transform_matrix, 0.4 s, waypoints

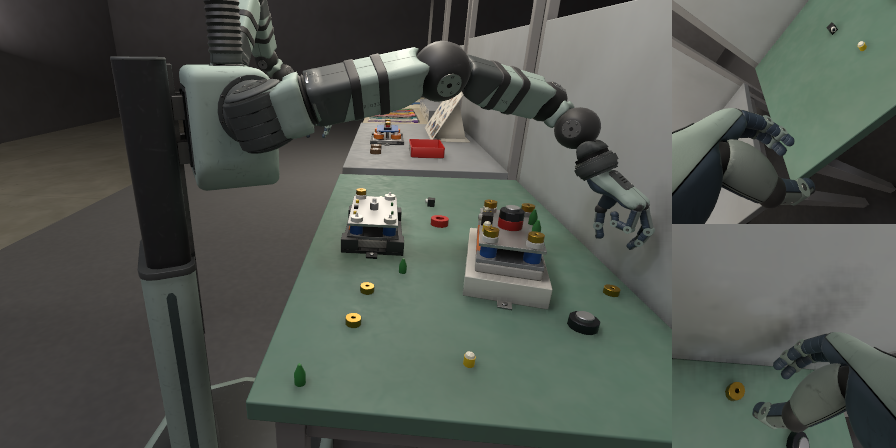R 629 -465 960, 0 0 -100, 33 -94 0, 37, tips 12 14 105, 20 64 105, 5 65 106, -8 34 55. L 374 388 1016, 0 0 -100, -94 34 -1, 37, tips 12 -15 105, 20 -64 105, 5 -64 105, -8 -34 55. Base. Camera -75 -910 1248, 35 86 -37, 93 -37 1
right matrix: 0.945 0.328 -0.004 0.629 0.328 -0.945 0.000 -0.465 -0.004 -0.001 -1.000 0.960; gripper: 0.037; thumb: 0.012 0.014 0.105; index: 0.020 0.064 0.105; middle: 0.005 0.065 0.106; ring: -0.008 0.034 0.055
left matrix: -0.344 -0.939 0.004 0.374 -0.939 0.344 -0.005 0.388 0.003 -0.006 -1.000 1.016; gripper: 0.037; thumb: 0.012 -0.015 0.105; index: 0.020 -0.064 0.105; middle: 0.005 -0.064 0.105; ring: -0.008 -0.034 0.055
base: 0.000 0.000 0.000

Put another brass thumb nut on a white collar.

right matrix: 0.944 0.329 0.000 0.633 0.329 -0.944 -0.004 -0.479 -0.001 0.004 -1.000 0.880; index: 0.020 0.065 0.105
left matrix: -0.344 -0.939 0.004 0.374 -0.939 0.344 -0.005 0.388 0.003 -0.005 -1.000 1.016; thumb: 0.012 -0.014 0.105; ring: -0.008 -0.034 0.054
